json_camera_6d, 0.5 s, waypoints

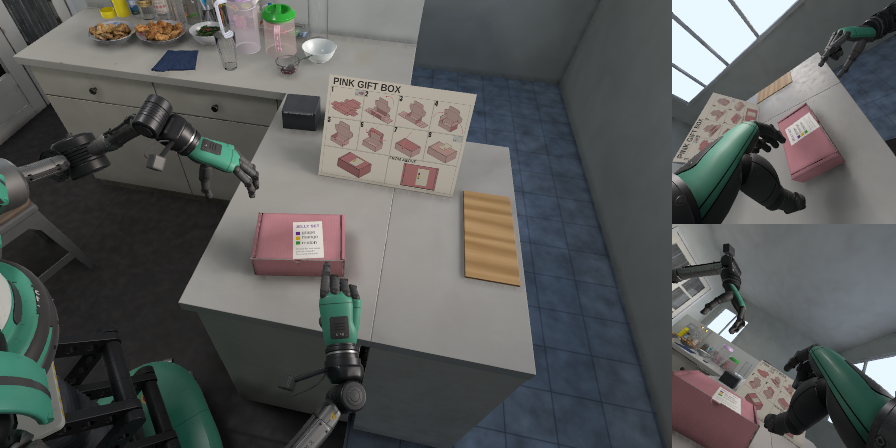R -17 125 819, -8 -42 90, -2 -91 -42, 47, tips 15 4 124, 15 89 126, 6 43 74, -10 40 66, -21 39 60. L -235 -70 888, 1 64 77, -100 5 -3, 80, tips 15 0 125, 21 -94 125, 4 -94 125, -13 -95 122, -28 -96 107. Base. Camera 1672, 2 -64 -76
{"right": {"position": [-0.017, 0.125, 0.819], "rotation": [-0.996, 0.055, -0.065, -0.023, -0.906, -0.423], "gripper": 0.047, "thumb": [0.015, 0.004, 0.124], "index": [0.015, 0.089, 0.126], "middle": [0.006, 0.043, 0.074], "ring": [-0.010, 0.040, 0.066], "little": [-0.021, 0.039, 0.060]}, "left": {"position": [-0.235, -0.070, 0.888], "rotation": [0.063, 0.770, -0.635, -0.998, 0.053, -0.035], "gripper": 0.080, "thumb": [0.015, 0.000, 0.125], "index": [0.021, -0.094, 0.125], "middle": [0.004, -0.094, 0.125], "ring": [-0.013, -0.095, 0.122], "little": [-0.028, -0.096, 0.107]}, "base": [0.000, 0.000, 0.000]}

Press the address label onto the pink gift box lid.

{"right": {"position": [-0.017, 0.125, 0.819], "rotation": [-0.996, 0.055, -0.065, -0.022, -0.906, -0.422], "gripper": 0.047, "thumb": [0.015, 0.005, 0.124], "index": [0.015, 0.089, 0.126], "middle": [0.006, 0.043, 0.074], "ring": [-0.010, 0.040, 0.066], "little": [-0.022, 0.039, 0.059]}, "left": {"position": [-0.237, -0.071, 0.887], "rotation": [0.062, 0.769, -0.636, -0.998, 0.049, -0.038], "gripper": 0.080, "thumb": [0.015, 0.000, 0.125], "index": [0.021, -0.094, 0.125], "middle": [0.004, -0.095, 0.125], "ring": [-0.013, -0.094, 0.122], "little": [-0.028, -0.096, 0.107]}, "base": [0.000, 0.000, 0.000]}
